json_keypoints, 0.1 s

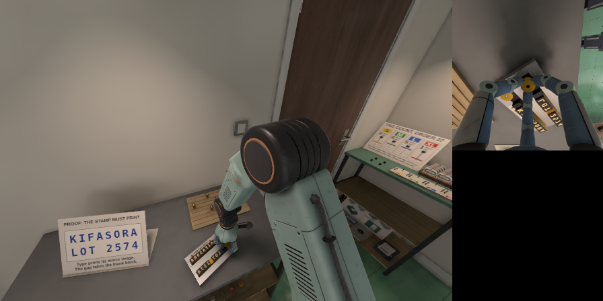R 373 50 42, -1 0 -100, -73 69 1, 19, tips 0 -17 146, 16 9 147, -15 9 146. Base. Camera 54 178 726, 80 -31 -52, -36 -93 0
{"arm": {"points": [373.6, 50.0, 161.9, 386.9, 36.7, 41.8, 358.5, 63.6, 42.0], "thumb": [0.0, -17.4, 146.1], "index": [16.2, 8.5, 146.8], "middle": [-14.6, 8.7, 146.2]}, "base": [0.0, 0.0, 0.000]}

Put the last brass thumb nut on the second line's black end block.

{"arm": {"points": [373.6, 50.1, 159.9, 381.4, 42.0, 39.9, 364.0, 58.4, 40.0], "thumb": [0.0, -7.1, 141.2], "index": [0.5, 1.2, 138.8], "middle": [-2.0, 2.1, 139.9]}, "base": [-0.1, 0.0, 0.000]}
